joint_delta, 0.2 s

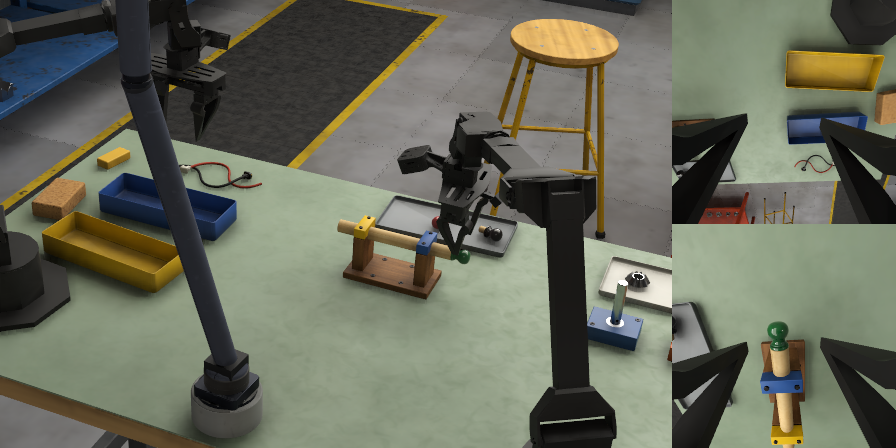R joints 39 29 70 0 80 -56, 446 -156 113, 2 2 -100, -100 -9 -2, 66. L joints 43 -12 95 0 96 42, 276 264 267, 1 -2 -100, 3 100 -2, 66. Camera -1017 -684 1049, 76 39 -51, 48 -88 4

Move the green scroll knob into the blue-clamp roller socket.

R500454499501541496500
